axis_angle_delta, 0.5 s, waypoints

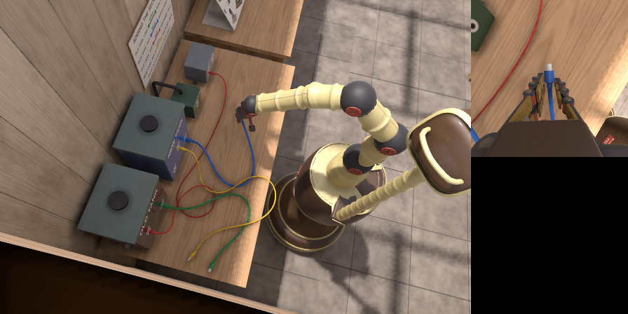R 572 -39 91, 22 -24 -95, -73 -68 0, 20. Base. Camera 347 668 1454, 11 -35 -93, -90 -43 5

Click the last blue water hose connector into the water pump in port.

position: 7.9 -0.3 0.6; rotation: -0.10 -0.19 0.98 34.7; gripper: 0.0
base: 0.0 0.0 0.0
